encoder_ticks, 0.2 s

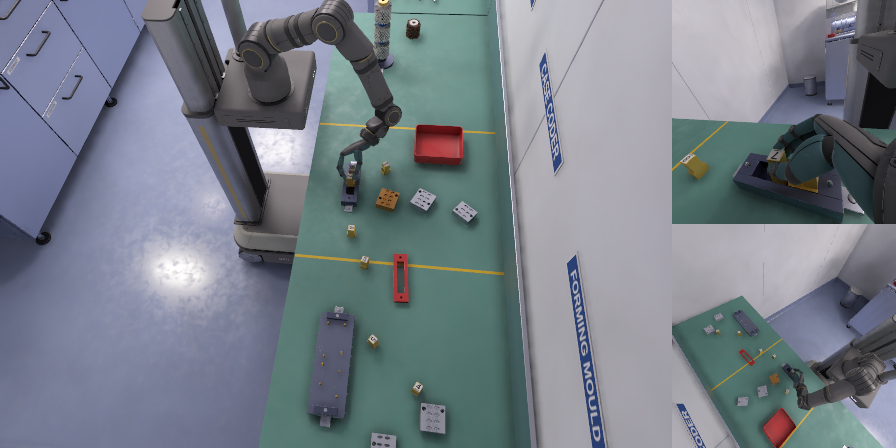R joints 13 54 -1 102 128 -71 48, 336 -254 57, 3 -82 -58, -100 2 -9, 13, tips 12 27 105, 20 53 105, 5 52 105. Torso joints 586. Base. Camera 449 -1013 1142, -11 48 -87, 99 12 -6
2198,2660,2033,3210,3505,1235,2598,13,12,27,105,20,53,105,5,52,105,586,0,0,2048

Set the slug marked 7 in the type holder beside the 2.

2199,2701,2038,3161,3516,1194,2556,0,14,43,99,19,45,103,5,44,101,586,0,0,2048
